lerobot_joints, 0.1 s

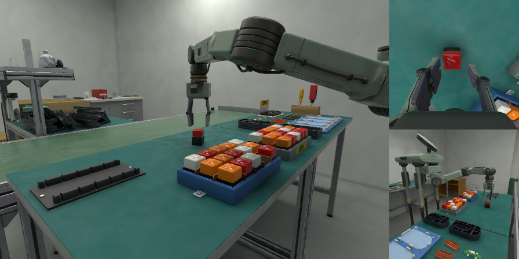R joints -48 107 91 82 -108 -92 28, 796 58 94, -2 -1 -100, -88 -47 2, 52. Torso joints 597. Base. Camera 246 697 241, 65 -73 -21, -74 -67 0
{"j1.pos": -48.0, "j2.pos": 107.0, "j3.pos": 90.8, "j4.pos": 81.9, "j5.pos": -107.7, "j6.pos": -92.1, "j7.pos": 27.7, "grip.pos": 43, "t1.pos": 596.8, "forward.pos": 0.0, "left.pos": 0.0, "turn_left.pos": 0.0}

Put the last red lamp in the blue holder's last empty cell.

{"j1.pos": -47.5, "j2.pos": 106.3, "j3.pos": 91.3, "j4.pos": 81.7, "j5.pos": -106.5, "j6.pos": -91.0, "j7.pos": 26.6, "grip.pos": 43, "t1.pos": 596.9, "forward.pos": 0.1, "left.pos": 0.1, "turn_left.pos": 0.0}
